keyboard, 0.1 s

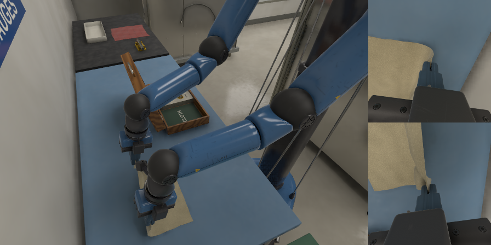R -174 591 431, -19 98 -8, -90 -21 -38, 2. L -100 597 235, -25 96 -11, -88 -28 -39, 2. Base. Camera 691, -1 69 72, 100 1 0

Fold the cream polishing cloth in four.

R> a1 f7 s1 k1 q1 j3 x1 L> d7 f5 w3 j1 x1
